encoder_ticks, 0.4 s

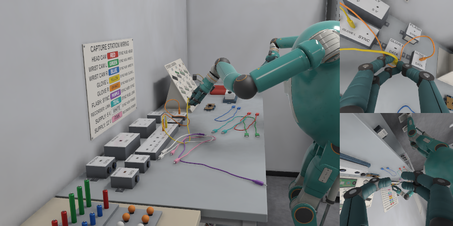R joints -29 84 32 64 -45 105 -3, 221 -596 983, 15 73 -67, -88 40 24, 19, tips 0 -18 129, 12 17 131, -12 17 131. L joints 66 31 -53 99 -153 87 2, 581 54 913, 65 -1 -76, 31 -91 28, 0, tips 0 8 144, 12 -12 147, -12 4 141. Torso joints 477. Base. Camera 228 1692 1275, 26 -94 -24, -96 -26 -3
1720,3008,2407,2775,1541,3244,2014,19,0,-18,129,12,17,131,-12,17,131,2799,2403,1445,3178,305,3039,2073,0,0,8,144,12,-12,147,-12,4,141,477,0,0,2048

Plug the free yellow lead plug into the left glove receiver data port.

1719,3008,2407,2775,1541,3244,2014,18,0,-18,129,12,17,131,-12,17,131,2814,2398,1393,3094,283,2945,2096,0,0,-15,130,12,19,130,-12,13,136,477,0,0,2048
